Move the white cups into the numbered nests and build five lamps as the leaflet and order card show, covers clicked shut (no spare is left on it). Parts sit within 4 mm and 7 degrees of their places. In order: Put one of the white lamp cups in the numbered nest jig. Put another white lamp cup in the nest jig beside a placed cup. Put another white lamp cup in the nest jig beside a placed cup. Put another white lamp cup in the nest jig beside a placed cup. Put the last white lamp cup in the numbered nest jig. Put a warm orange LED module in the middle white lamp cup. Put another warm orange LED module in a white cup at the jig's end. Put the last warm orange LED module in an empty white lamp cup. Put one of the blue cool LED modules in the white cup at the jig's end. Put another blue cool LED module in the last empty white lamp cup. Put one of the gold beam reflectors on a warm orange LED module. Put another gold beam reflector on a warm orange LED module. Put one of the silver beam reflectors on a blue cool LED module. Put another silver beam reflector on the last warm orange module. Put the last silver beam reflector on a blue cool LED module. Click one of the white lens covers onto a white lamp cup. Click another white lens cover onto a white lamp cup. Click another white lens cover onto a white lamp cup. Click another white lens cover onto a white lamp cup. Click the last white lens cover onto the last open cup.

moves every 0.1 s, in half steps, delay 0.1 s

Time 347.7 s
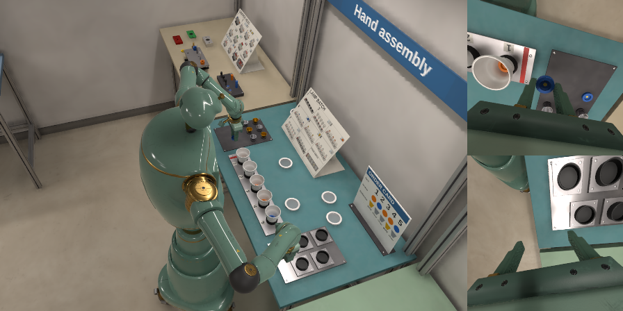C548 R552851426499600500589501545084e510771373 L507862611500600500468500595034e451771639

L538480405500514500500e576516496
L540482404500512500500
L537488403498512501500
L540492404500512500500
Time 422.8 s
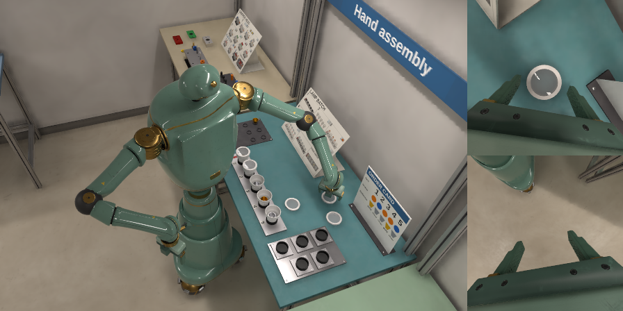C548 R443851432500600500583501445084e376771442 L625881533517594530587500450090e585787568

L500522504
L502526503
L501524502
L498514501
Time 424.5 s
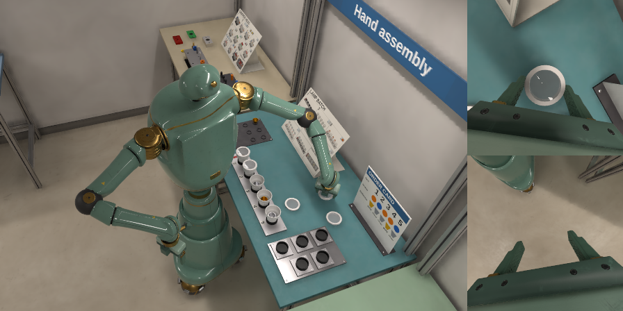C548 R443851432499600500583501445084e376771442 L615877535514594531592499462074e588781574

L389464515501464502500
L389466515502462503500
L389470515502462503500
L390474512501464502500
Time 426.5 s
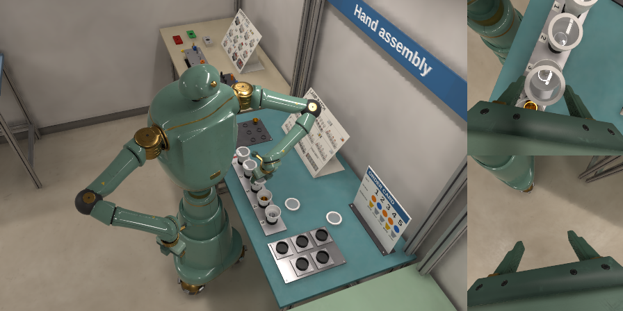C548 R443851432500600500583501445084e376771442 L534860543483594530586500550074e589774572

L492524518
L496522509
L499518503
L500514500
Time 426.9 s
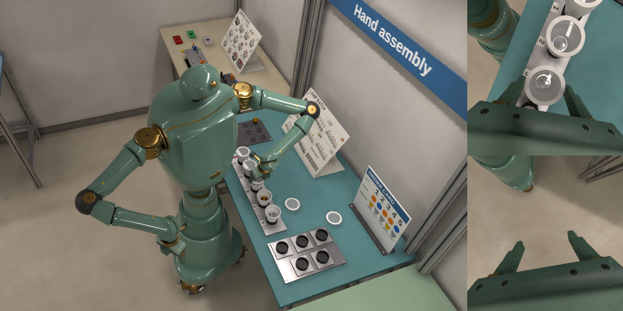C548 R443851432500600500583501445084e376771442 L533865546483594530586500550074e588777572

L500512500
hold
hold
L500504500
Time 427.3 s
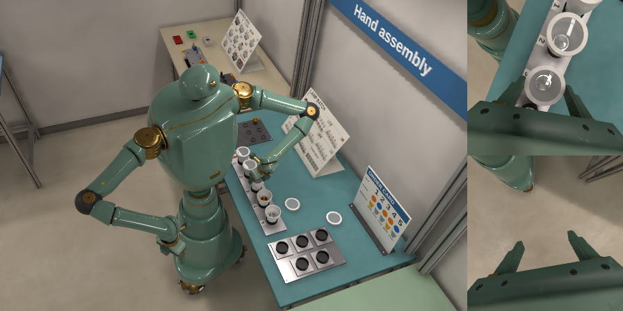C548 R443851432500600500583501445084e376771442 L533866546483594531586500550074e588777572

L500500500497500499514
L500500500497500499512
hold
hold
L500496500
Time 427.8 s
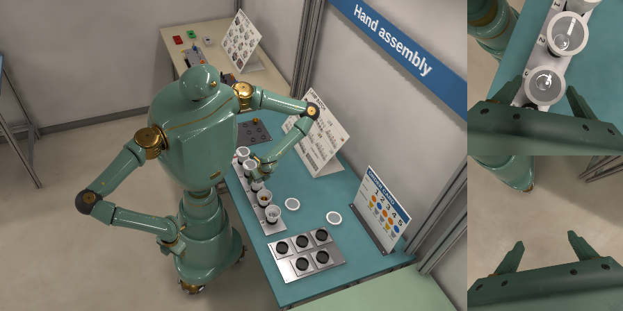C548 R443851432500600500583501445084e376771442 L533866546483594530586500550086e588778572

L502480499
L508464498499498498500
L534460483493496495500
L564466466483494491500
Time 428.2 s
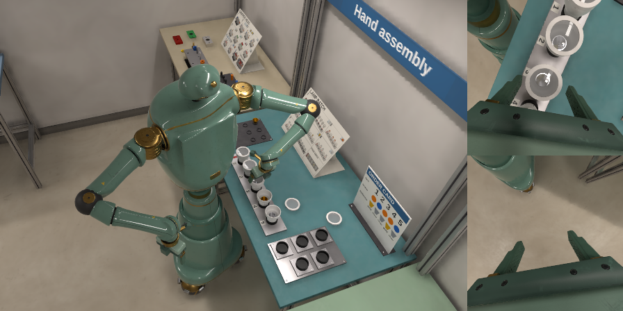C548 R443851432500600500583501445084e376771442 L536860544484595527586500552086e589773575

L583484455481492488500
L590502451481490488505
L590518451481492488500
L587528455480492486500
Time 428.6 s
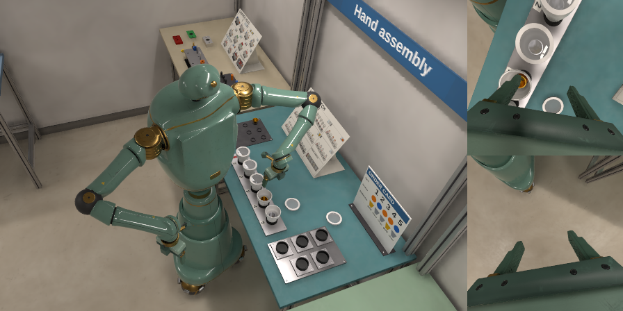C548 R443851432500600500583501445084e376771442 L555860534491599512582500557091e590770583

L584538457483492487500
L580548459484492488500
L567560464488492491500
L553568472494492494500
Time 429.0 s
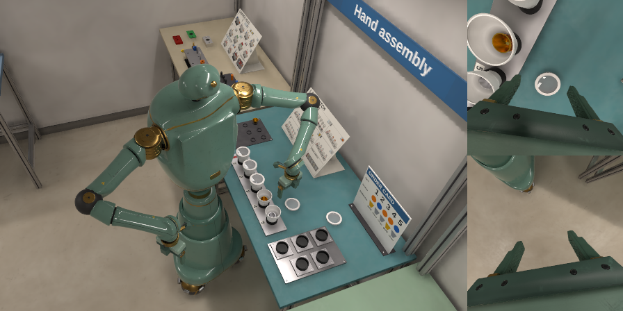C548 R443851432500600500583501445084e376771442 L572870525499600501579500562091e590776583

L534560483496494498500
L517542490497496499500
L505524497
L500508500
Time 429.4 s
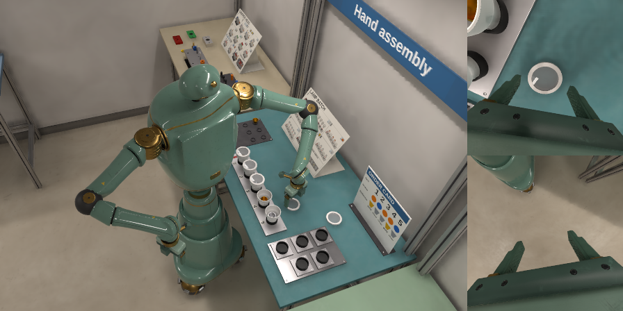C548 R443851432500600500583501445084e376771442 L577880522499600500576500565091e588781579

L498500501499500498500
hold
hold
L500512500
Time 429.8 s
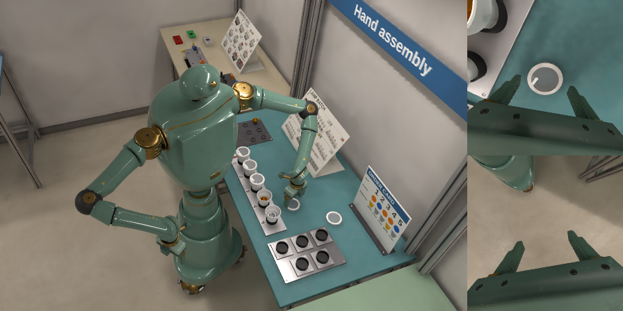C548 R443851432500600500583501445084e376771442 L577880523500600500576500565091e588781579

L500524500
L498528501
L499524503
L501514502
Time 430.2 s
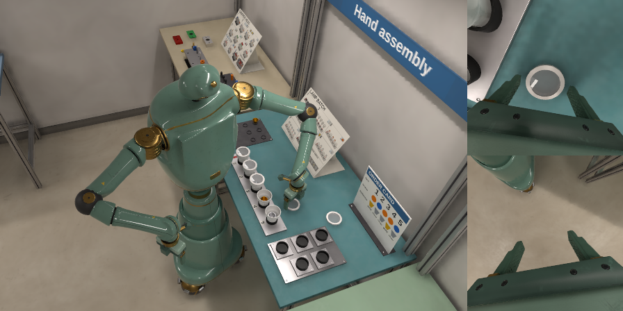C548 R443851432500600500583501445084e376771442 L577886523500600500576500565091e588784578

L500504500
hold
hold
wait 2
L500500500500500500478
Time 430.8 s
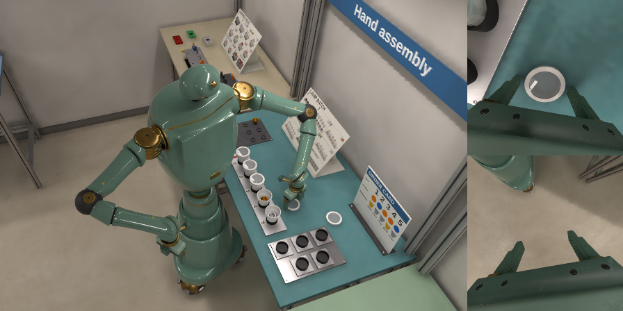C548 R443851432500600500583501445084e376771442 L577886523500600500576500565091e587785578

hold
hold
hold
L498490501
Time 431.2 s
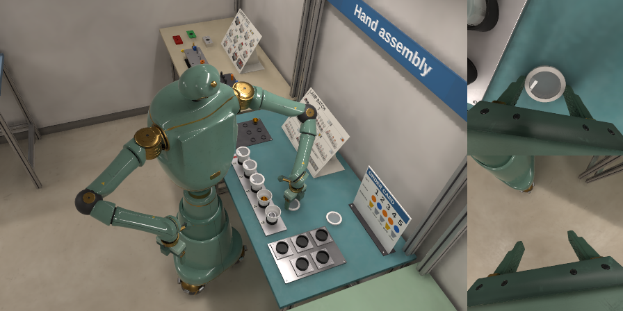C548 R443851432500600500583501445084e376771442 L577886523500600500576500565074e587785578

L497472502500500500494e506478503
L489448501
L477426499
L461418499
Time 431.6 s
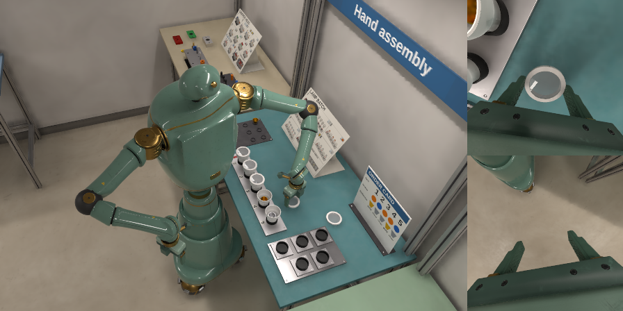C548 R443851432499600500583501445084e376771442 L575876523500600499576500565073e589778580

L444422499
L430432498
L420440497
L412454495
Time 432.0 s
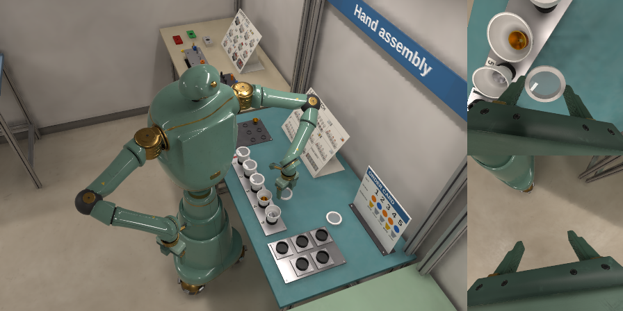C548 R443851432499600500583501445084e376771442 L560860522501600499576500565073e590771579

L408474497
L417492496
L439506498
L465512499
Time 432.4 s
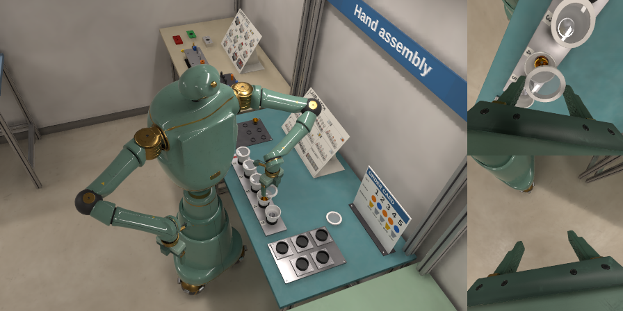C548 R443851432499600500583501445084e376771442 L543858521501600500576499565073e589772569

L487506501
hold
hold
hold
L498514504
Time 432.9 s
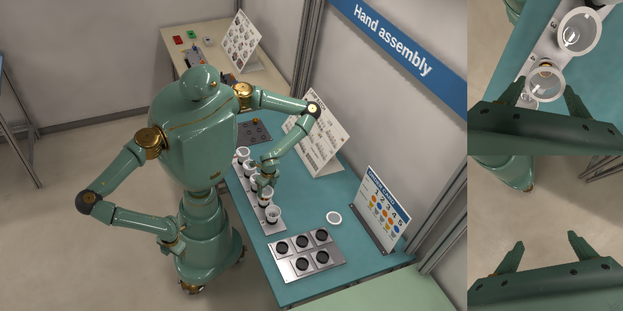C548 R443851432500600500583501445084e376771442 L542859521500600500576500565073e588773568

L495528507
L494530506
L498526504
L500520500
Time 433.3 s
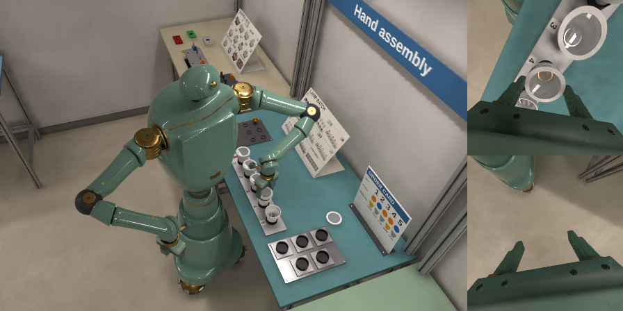C548 R443851432500600500583501445084e376771442 L541864522500600500576500565073e588777567

L500516500
hold
hold
hold
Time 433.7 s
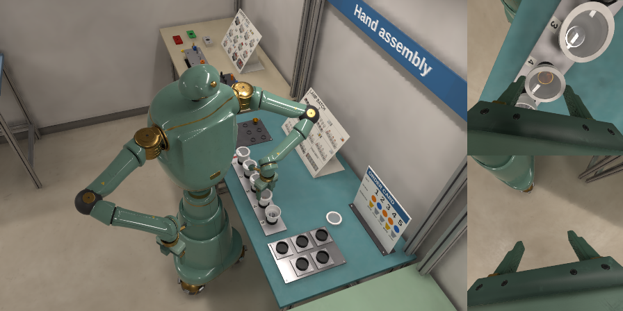C548 R443851432500600500583501445084e376771442 L541866522500600500576500565073e587778567

L500504500
L500500500500500500514
L500500500500500500512
hold
hold
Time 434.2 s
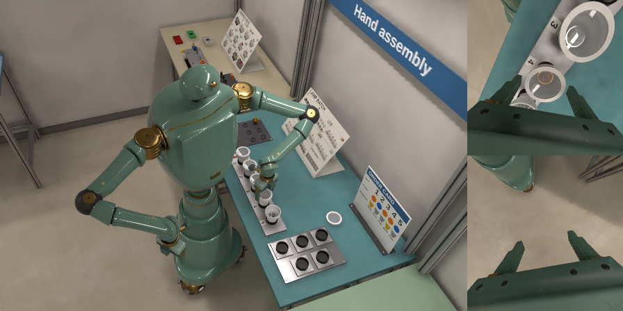C548 R443851432499600500583501445084e376771442 L541866522500600500576500565085e587778567

L500494500
L503478501
L515462498497500499500
L550468488494500494500
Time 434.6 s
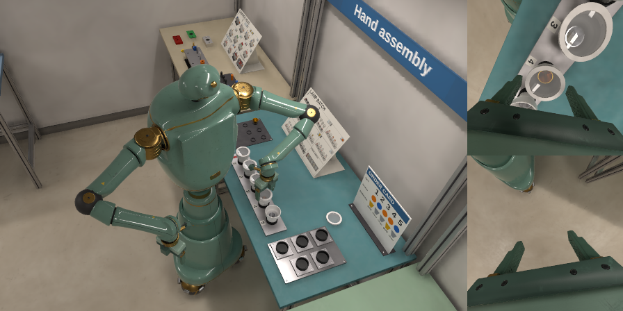C548 R443851432500600500583501445084e376771442 L542863522500600500576500565085e588775569

L585482479491500492505e509474541
L604498476488500491500
L605512475487500489500
L605520475489500488500
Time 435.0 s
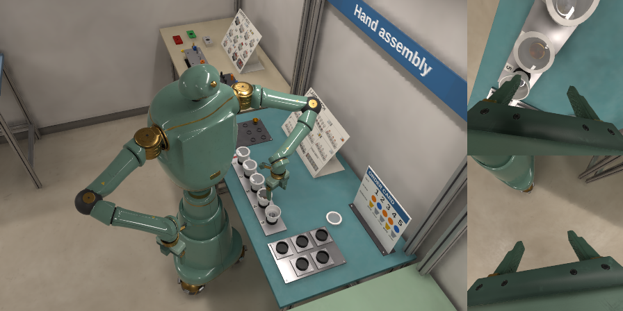C548 R443851432500600500583501445084e376771442 L560861517506600492576501565090e590772578

L607522474489500488500
L607522474487500489500
L604524476487498489500
L604528476486498487500
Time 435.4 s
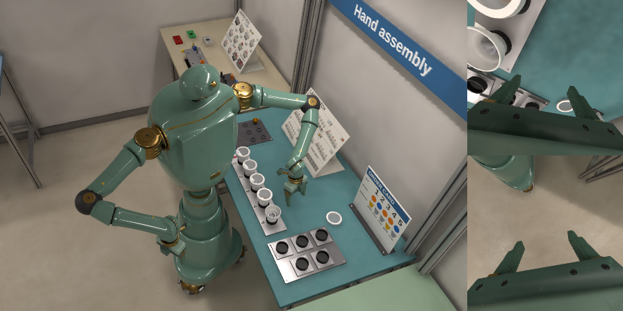C548 R443851432500600500583501445084e376771442 L583866511514598484576500565090e590775582

L602528477486500487500
L603530479488500491500e497516483
L600532478492500493500
L600534478
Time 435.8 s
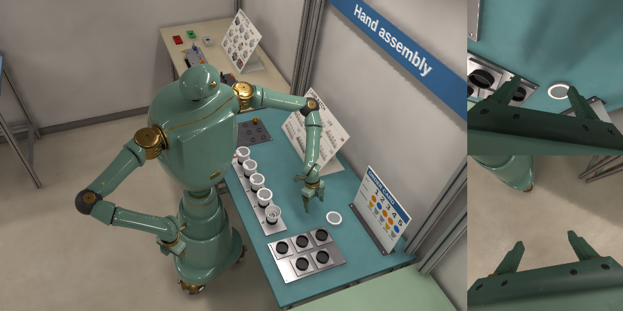C548 R443851432500600500583501445084e376771442 L606872506521595475576500565090e589779578

L590536481
L572530485
L547524489
L522512494
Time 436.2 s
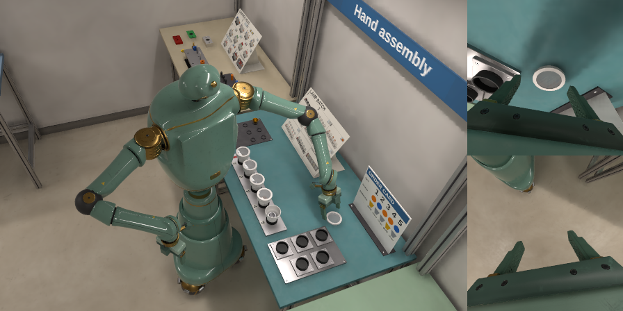C548 R443851432499600500583501445084e376771442 L624879503522594474576500565090e586786570

L506504499
L500500500499500498500
hold
hold
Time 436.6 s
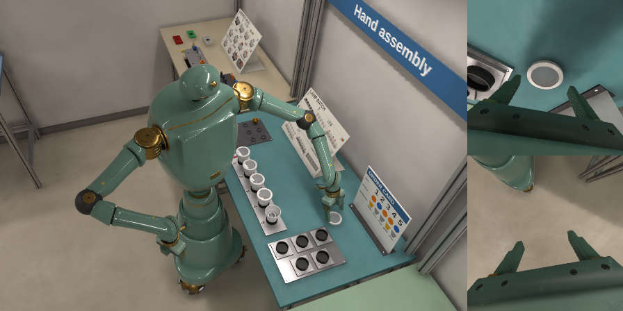C548 R443851432500600500583501445084e376771442 L625880502522594474576500565090e586787569

hold
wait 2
L499500498
hold
hold
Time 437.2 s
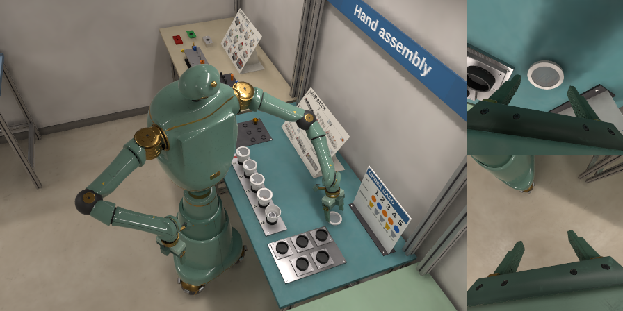C548 R443851432500600500583501445084e376771442 L625881502522594474576500565090e586787569

hold
L498512501
L498524501
L500528500
L500524500
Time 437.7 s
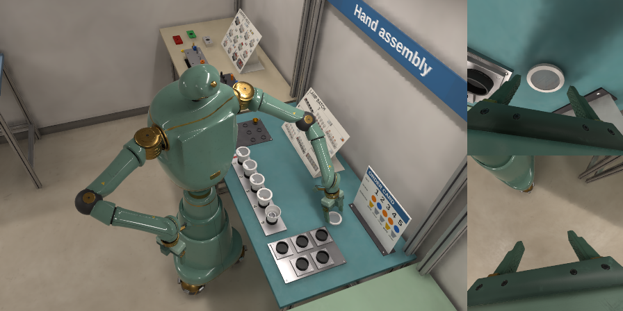C548 R443851432500600500583501445084e376771442 L625884502522594474576500565090e584790567

L500514500
hold
hold
hold
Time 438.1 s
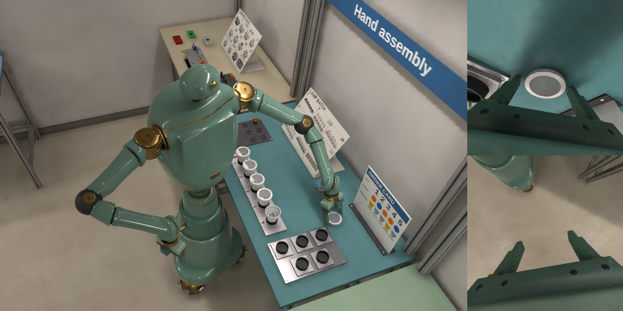C548 R443851432500600500583501445084e376771442 L625887502522594474576500565090e584791567

L501498502500500500478
hold
hold
L498500501
L493490499
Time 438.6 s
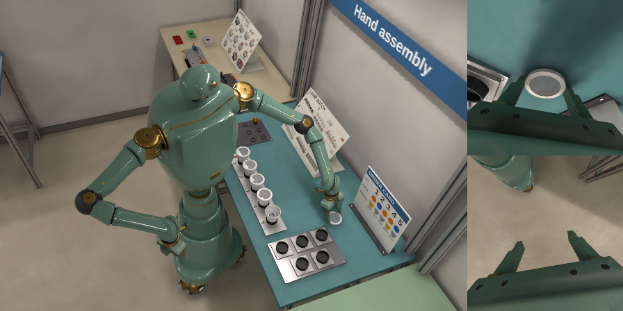C548 R443851432500600500583501445084e376771442 L625887502522594474576500565074e584791567

L486470499500500500494
L464456497
L432450497
L407448495e518450527
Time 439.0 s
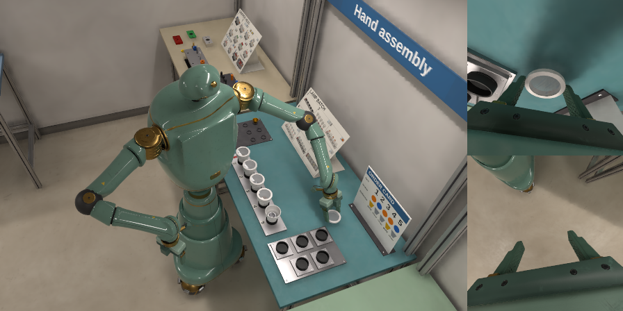C548 R443851432499600500583501445084e376771442 L619880502523594474576500565073e587784572

L398452494e512460516
L395456493e507470512
L396458495e504478502
L394460496
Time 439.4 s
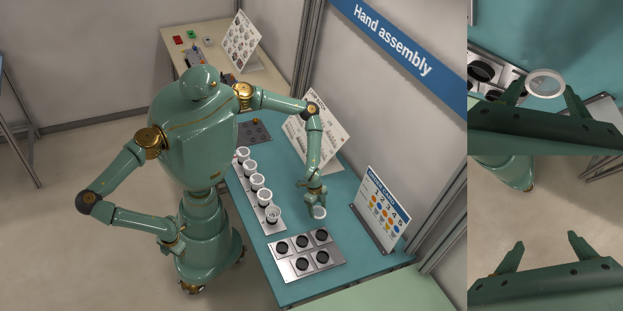C548 R443851432500600500583501445084e376771442 L598870500523594474576500565073e589776575

L394462496
L393464494
L390466496
L390472496
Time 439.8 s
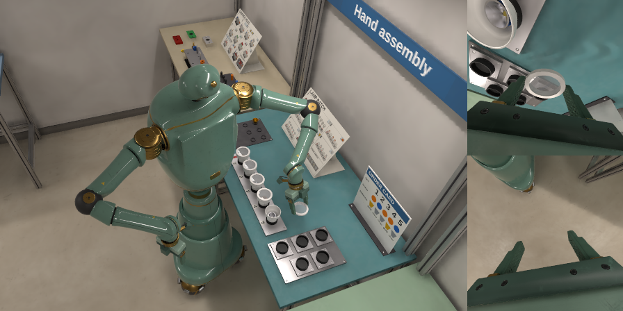C548 R443851432499600500583501445084e376771442 L574861499522594474576500565073e589775571

L392480497e487500445
L404490497e486502443
L427500498e485508453
L456506500e488512470
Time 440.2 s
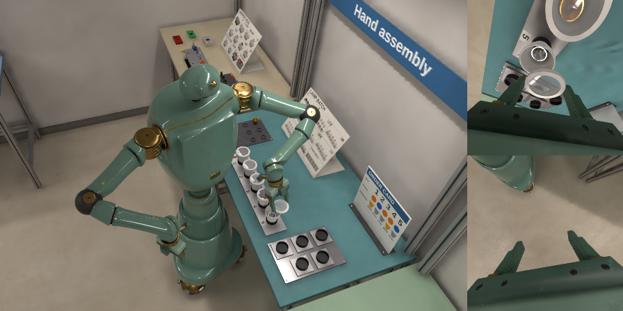C548 R443851432499600500583501445084e376771442 L553858499522594474576500565073e586775560

L482502501e496504489
Le498502497
hold
L500500500
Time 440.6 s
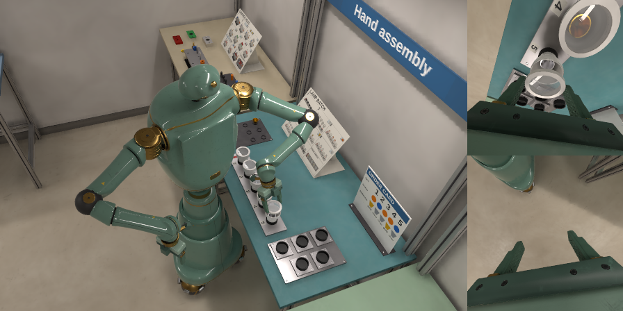C548 R443851432500600500583501445084e376771442 L549858499522594474576500565073e585776558

L500510500
L499524503
L500530504
L501530502
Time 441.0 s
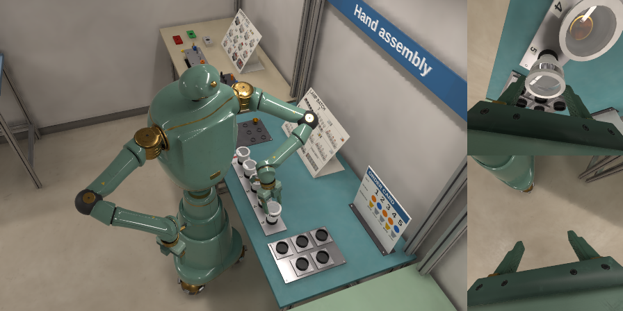C548 R443851432500600500583501445084e376771442 L549863499522594474576500565073e584779558

L501524502
L500518500
L498512501
hold
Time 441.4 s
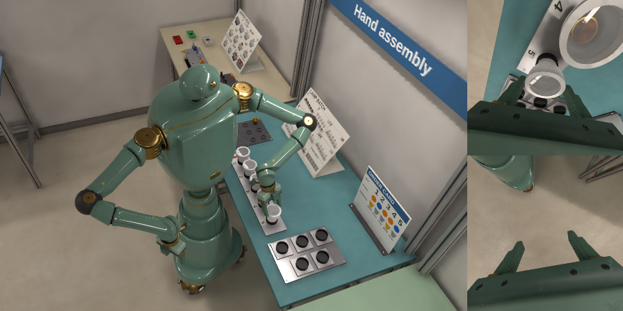C548 R443851432500600500583501445084e376771442 L549866499523594474576500565073e584782558

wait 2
L499504503
L499500503501500502514
L500500500501500502512
L500500500500500500500
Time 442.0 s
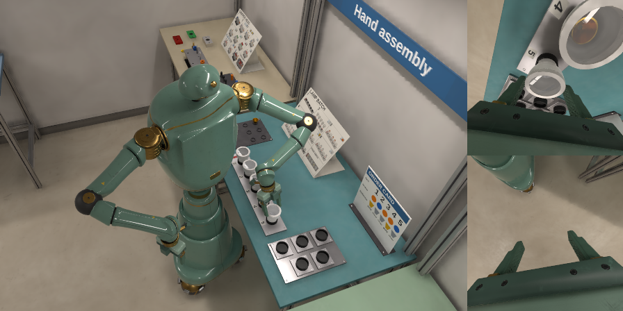C548 R443851432499600500583501445084e376771442 L549866499522594474576500565087e584782558

hold
L498496501
L500482500
L500462500
